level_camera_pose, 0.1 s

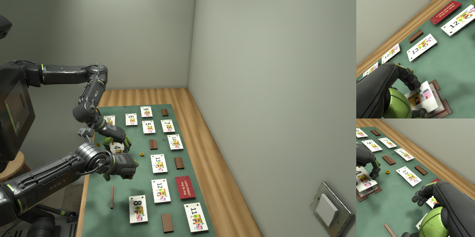R -165 638 641, -20 94 28, 81 0 59, 60, tips 15 9 124, 23 84 126, 6 84 125, -10 40 66, -21 39 60. L -212 705 829, 1 100 0, -97 1 -22, 41, tips 14 -19 124, 23 -74 125, 7 -77 125, -10 -43 56, -22 -41 51. Base. Camera 1587, 3 53 84, 100 -6 0
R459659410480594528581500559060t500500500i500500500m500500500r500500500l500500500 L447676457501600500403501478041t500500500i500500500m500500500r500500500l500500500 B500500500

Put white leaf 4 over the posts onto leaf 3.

R459659410480594528581500559061r500500499 L447680457501600500403501477026t502485497i499505499m500508498
